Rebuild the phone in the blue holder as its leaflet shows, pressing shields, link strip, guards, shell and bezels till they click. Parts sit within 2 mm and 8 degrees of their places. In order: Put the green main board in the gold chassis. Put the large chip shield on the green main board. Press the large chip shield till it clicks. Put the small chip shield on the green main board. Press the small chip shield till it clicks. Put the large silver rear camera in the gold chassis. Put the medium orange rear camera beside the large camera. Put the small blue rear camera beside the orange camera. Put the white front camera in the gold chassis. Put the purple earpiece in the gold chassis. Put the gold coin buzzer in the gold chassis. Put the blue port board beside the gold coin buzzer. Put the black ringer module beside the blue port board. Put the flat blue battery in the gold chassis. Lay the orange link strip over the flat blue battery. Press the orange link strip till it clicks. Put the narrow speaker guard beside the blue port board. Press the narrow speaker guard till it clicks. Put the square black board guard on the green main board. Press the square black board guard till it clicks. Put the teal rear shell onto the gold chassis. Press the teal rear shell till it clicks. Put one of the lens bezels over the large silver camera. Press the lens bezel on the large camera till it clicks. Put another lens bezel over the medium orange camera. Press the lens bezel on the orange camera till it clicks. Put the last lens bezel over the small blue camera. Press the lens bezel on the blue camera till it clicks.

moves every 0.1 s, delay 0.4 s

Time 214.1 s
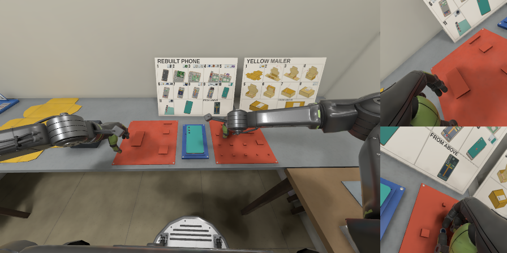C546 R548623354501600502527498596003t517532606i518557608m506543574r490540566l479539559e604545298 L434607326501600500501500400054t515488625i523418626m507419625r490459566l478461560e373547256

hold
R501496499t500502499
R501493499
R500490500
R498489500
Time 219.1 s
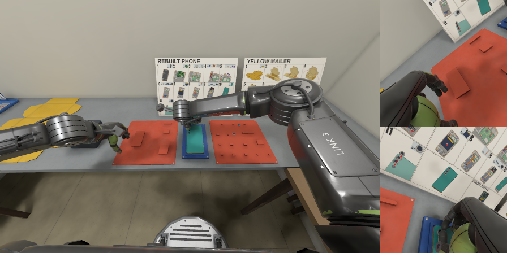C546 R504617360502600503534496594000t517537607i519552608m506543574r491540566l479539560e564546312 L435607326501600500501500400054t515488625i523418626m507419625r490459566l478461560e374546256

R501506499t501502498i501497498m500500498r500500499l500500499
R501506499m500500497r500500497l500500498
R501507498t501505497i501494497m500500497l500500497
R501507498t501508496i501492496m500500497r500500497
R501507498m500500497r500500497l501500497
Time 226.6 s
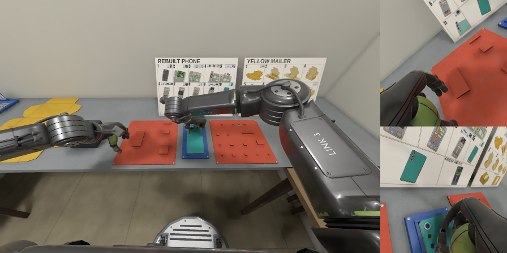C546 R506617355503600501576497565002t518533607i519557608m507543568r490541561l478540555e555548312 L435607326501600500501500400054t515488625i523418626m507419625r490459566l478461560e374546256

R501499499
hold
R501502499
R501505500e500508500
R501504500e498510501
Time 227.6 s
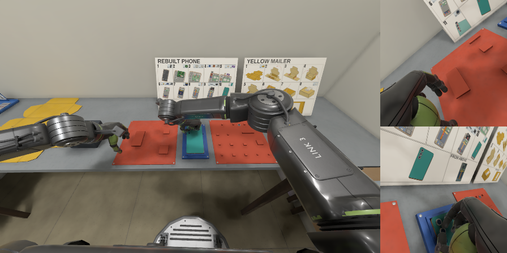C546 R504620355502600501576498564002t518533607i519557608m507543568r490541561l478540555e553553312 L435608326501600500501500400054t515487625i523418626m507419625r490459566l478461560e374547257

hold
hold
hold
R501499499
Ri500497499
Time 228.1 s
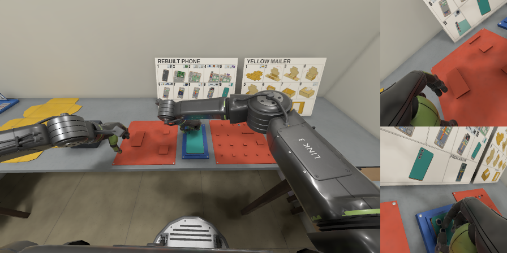C546 R504619355503600501576497564002t518533607i519557608m507543568r490541561l478540555e553554312 L435607326501600500501500400054t515487625i523418626m507419625r490459566l478461560e373547256

Rt500501500i500499500
Rt500499500i500501500
Rt500496500i500503500
Rt500495500i500504500
Rt500498500i499505500m500500502r500500502l500500501
Ri499503499m500500504l500500502
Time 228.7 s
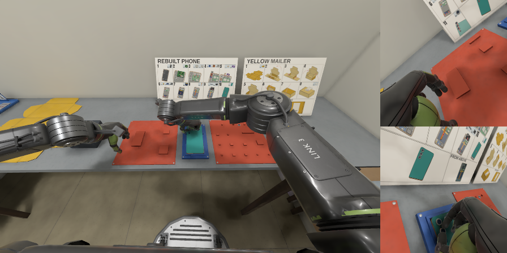C546 R504619355503600501576497564002t518534607i518558609m507543568r490541561l478540555e553553312 L435607326501600500501500400054t515487625i523418626m507419625r490459566l478461560e373547256

Rm500500504
Rt500501499m500500503r500500502l500500502
R501497499m499500502r500500502
R501495499l500500502e501503500
R501492499r500500502e502505500 Le500502500
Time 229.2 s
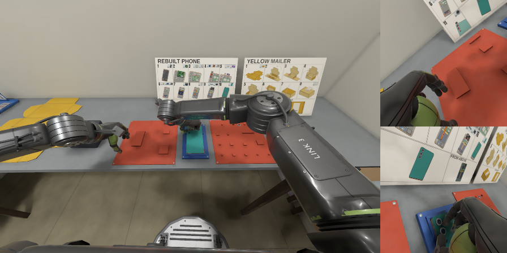C546 R504619355503600501576497564008t518530607i518563608m507543571r490541563l478540556e553554312 L435607326501600500501500400054t515487625i523418626m507419625r490459566l478461560e373547256

R501491499l501500501e501503500
Rl501499501e499500500
R501498499
hold
hold
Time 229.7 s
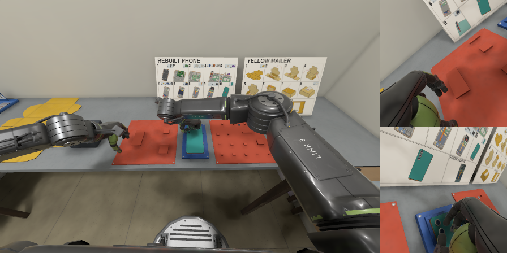C546 R504617355503600501576497564007t518531606i518563608m506543574r490541565l478540559e554555312 L435607326501600500501500400054t515487625i523418626m507419625r490459566l478461560e373548256

R501500499t500505500i501495500
hold
R501501498501500500500i501495500
R501501498i500495500
R501501499i500495500
R501500499t500501500i500495500
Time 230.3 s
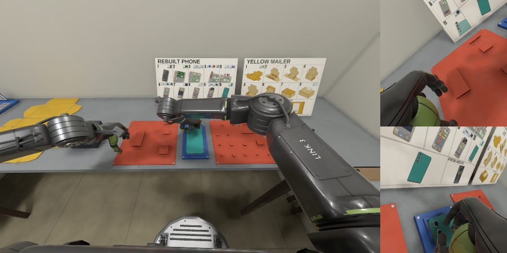C546 R504617355503600501576497564002t518535606i518560608m506543574r490541566l479539560e554555312 L435608326501600500501500400054t515487625i523418626m507419625r490459566l478461560e373548256

R501501499t500502500i501495499
Rt500503500
R501500499t500503500
R501501499t500504500
R501504499t500504500i500499500e498508500
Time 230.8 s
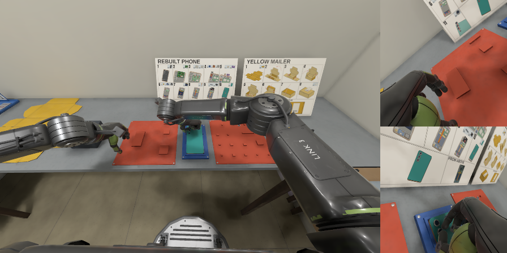C546 R504618355503600502576497564000t518537606i519554608m506543573r490541566l479539560e554555312 L435608326501600500501500400054t515487625i523418626m507419625r490459566l478461560e373548256

R501506499t500500499e501512499
R501506499t500501498i500497498m500500499r500500498l500500498e501513499
R501507499t501504497i501494497m500500497r500500497e500512499
R501508499500500500500t501507496i501492496l501500497e500509499
R501507499t501507497m500500497r500500497e497504500
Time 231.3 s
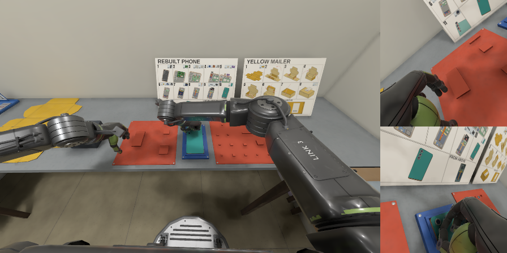C546 R504620355503600502576496564000t517540606i519552608m506543574r490541566l479539560e554558312 L435608326501600500501500400054t515487625i523418626m507419625r490459566l478461560e373548256

R501507499m501500497r500500497l501501497 Le500496499
Rm501500497
Ri498496499m500500497r500500497l500500498
Rm500500497l500500498
R501506499
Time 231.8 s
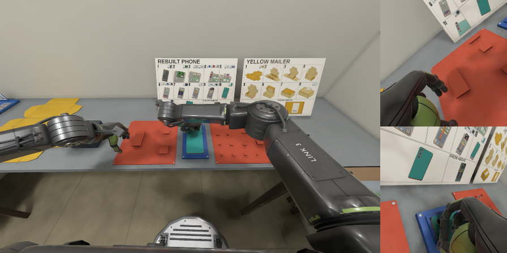C546 R504620355503600503576496564000t517540604i523549605m506543569r491540561l479540555e554560313 L435607327501600500501500400054t515487625i523418626m507419625r490459566l478461560e374547257

R502502498t502503500i499499500m500500501r499500500l500501500
R502497497t502494503i499508502m500500505r499500503l500500503
R502493498t502489503i498514502m500500506r500499504l500499503
R503489499t501489503i498513501m500500502r500499504l500499502
R514489501m500501504r500500502l500500502
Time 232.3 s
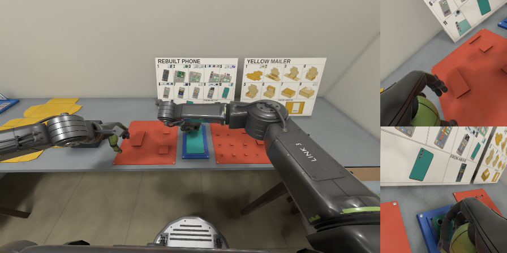C546 R504620355503600503576496564000t516540605i520550606m507543566r490540559l479540553e555560312 L435607327501600500501500400054t515487625i523418626m507419625r490459566l478461560e374547257

R529491504500498500500t499497499r500500502l500500502
R545494508500497501500t500499498r500500502
R556496511500497501500r500500502l500500502
R561498511500497500500
R560498511500496500500r500501501
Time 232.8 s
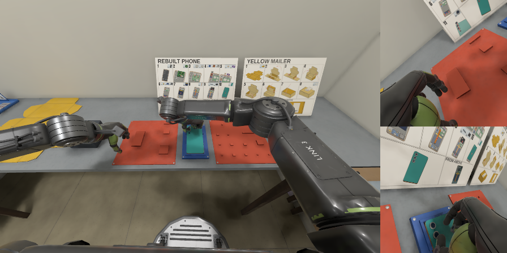C546 R510616356503600502576496565010t518529608i518565608m507544573r490540564l478539557e561557312 L435607326501600500501500400054t515487625i523418626m507419625r490459566l478461560e374547256

R560499511499496500500l501500501
R560499510499497500500
R560499511500497500500
R558499511500497500500
R549500508500497500500
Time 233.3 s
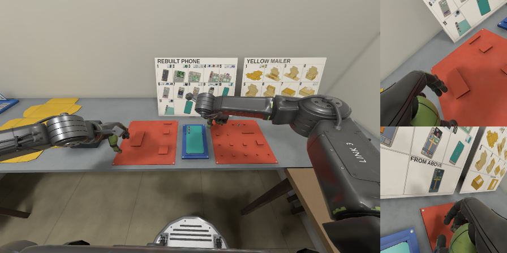C546 R541615362502600502571497570011t518529606i518565608m507544574r490540566l478539559e588553307 L435607326501600500501500400054t515487625i523418626m507419625r490459566l478461560e373547256

R537501506
R520501503501499500500
hold
hold
hold
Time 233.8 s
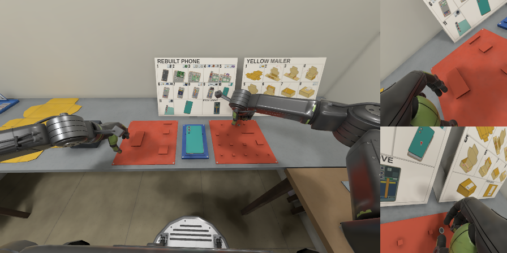C546 R568615367502600501568498574011t518529606i518565608m507544574r490540566l479539560e606553297 L434607326501600500501500400054t515487625i523418626m507419625r490459566l478461560e373547256

R500499499
hold
R500503499
R500512499499500500500
R501516500
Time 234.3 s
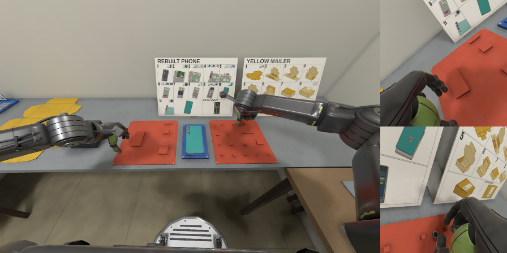C546 R569616368502600502567497574011t518529606i518565608m507544574r490540566l479539560e607553296 L434607326501600500501500400054t515487625i523418626m507419625r490459566l478461560e373547256

R501514500
R501510499
R500506499
R500503499
hold
hold
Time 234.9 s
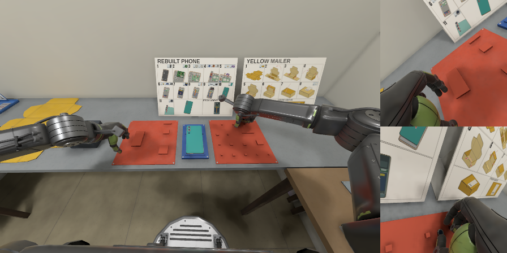C546 R569622368502600501567498574011t518529606i518565608m507544574r490540566l479539560e606556297 L434607326501600500501500400054t515487625i523418626m507419625r490459566l478461560e373547256

hold
Rt500504500i501495500
hold
Rt500504500
Rt500503500i500495500
Ri500495500
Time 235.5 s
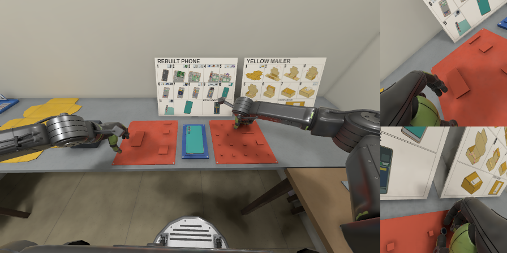C546 R569624368502600501567498574010t518529606i518564608m507544574r490540566l479539560e606556297 L434607326501600500501500400054t515487625i523418626m507419625r490459566l478461560e373547256

Rt499498500i500495500
Rt500499500i500499499
Rt500501499i500499498m500500498r500500498l500500498
Rt500504499i500498499m500500497r500500497
Rt500503499l500500497
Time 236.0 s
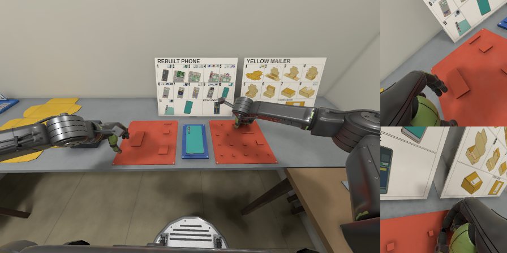C546 R569624368502600501567498574003t517532606i518557608m507544574r490540566l479539560e606556297 L434607326501600500501500400054t515487625i523418626m507419625r490459566l478461560e373547256

Rm500500497r500500497
Ri501497498m500500497l500501498
Rr500501498l500501498
hold
hold
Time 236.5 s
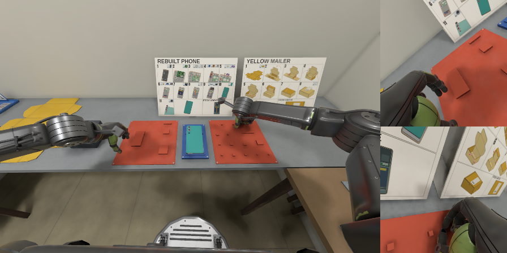C546 R569624368502600501567498574003t518533606i518557609m507544571r490540563l479539557e606556297 L434607326501600500501500400054t515487625i523418626m507419625r490459566l478461560e373547256

R501500500
hold
hold
hold
R500496499
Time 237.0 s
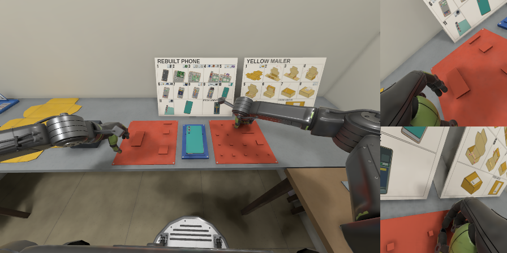C546 R569624368502600501567498574002t518533606i519558608m507544569r490541561l478540555e606556297 L434607326501600500501500400054t515487625i523418626m507419625r490459566l478461560e373547256

R500493499
R500490499501500500500
R498488498
R487485496500502500500
R473483492500504500500
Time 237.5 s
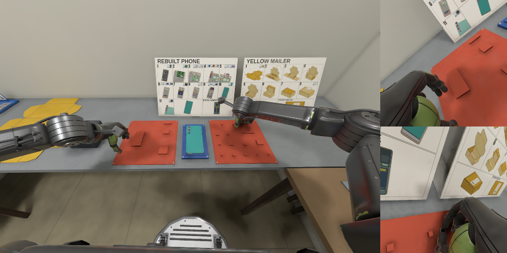C546 R569623368502600501567498574002t518533606i519558608m507544569r490541561l478540555e606556297 L434607326501600500501500400054t515487625i523418626m507419625r490459566l478461560e373547256

R456487488500505500500
R445492485500507500500
R441496484500508500500
R441498484500508500500
R441499484500508500500
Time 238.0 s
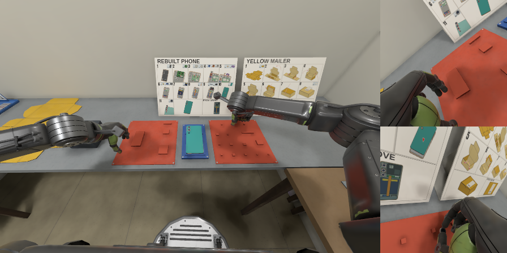C546 R558616365502600502571498571002t518533606i519558608m507544569r490541561l478540555e600553301 L434607326500600500501500400054t515487625i523418626m507419625r490459566l478461560e373547256

R441500483499508500500e444498515
R441501483499508500500
R443501485500508500500e443508505
R453505487500507501500e452515501
R466506490501505501500
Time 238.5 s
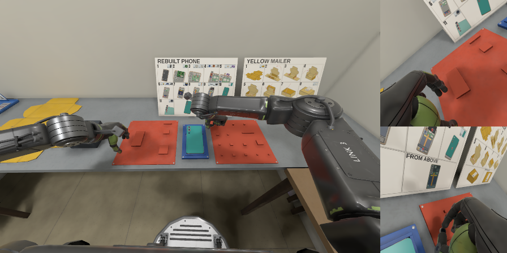C546 R526615356502600501581498559002t518533606i519558608m507544569r490541561l478540555e574554311 L435607326501600500501500400054t515487625i523418626m507419625r490459566l478461560e373547256

R482504494
R495501497
hold
hold
hold
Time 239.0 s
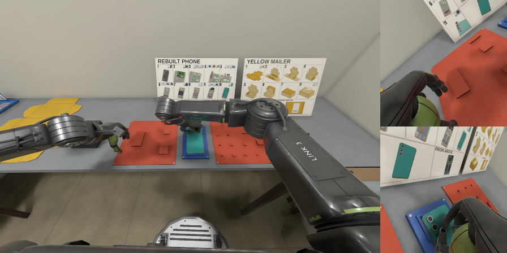C546 R504618351502600501586497550002t518533606i519558608m507544569r490541561l478540555e552559312 L435608326501600500501500400054t515487625i523418626m507419625r490459566l478461560e374547256

hold
R501502500499500500500
R501504500
R501503499
hold
hold
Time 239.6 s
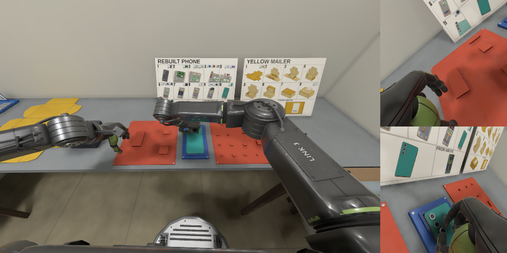C546 R504618351502600501586498550002t518533606i519558608m507544569r490541561l478540555e552559312 L435608326501600500501500400054t515487625i523418626m507419625r490459566l478461560e374547256

Rt500501500
Ri500499500
Rt500499500i500501500
Rt500496501i500504500
Rt500496500
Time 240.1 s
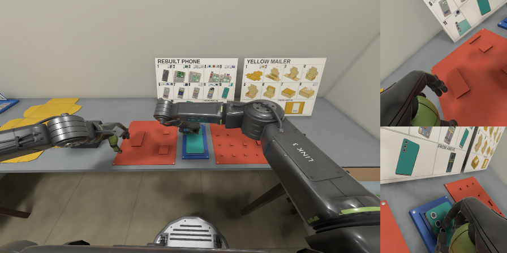C546 R504619351502600500586498550002t518533607i519557608m507544569r490541561l478540555e552560312 L435608326501600500501500400054t515487625i523418626m507419625r490459566l478461560e374547256

Rt500499500i499504500m500500502r500500502l500500502
Rt500501499m500500504
R501497499m500500504
R501495499m500500503r500500502l500500502
R501492499
